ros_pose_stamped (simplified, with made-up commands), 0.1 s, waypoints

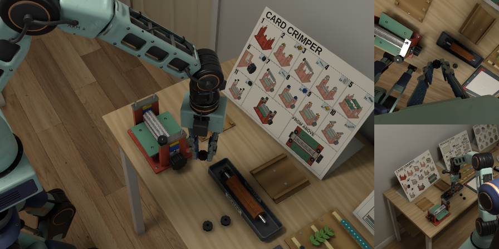R 467 -241 163, 1 -1 -100, 70 -71 2, 24. Base. Camera 63 -766 1104, 35 51 -78, 83 -56 1
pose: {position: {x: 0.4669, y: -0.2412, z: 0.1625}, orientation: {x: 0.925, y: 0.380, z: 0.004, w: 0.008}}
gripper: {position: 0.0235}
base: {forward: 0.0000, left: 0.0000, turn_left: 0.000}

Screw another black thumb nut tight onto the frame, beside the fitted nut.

pose: {position: {x: 0.4668, y: -0.1786, z: 0.1673}, orientation: {x: 0.741, y: 0.671, z: 0.002, w: 0.004}}
gripper: {position: 0.0007}
base: {forward: 0.0001, left: -0.0001, turn_left: 0.000}
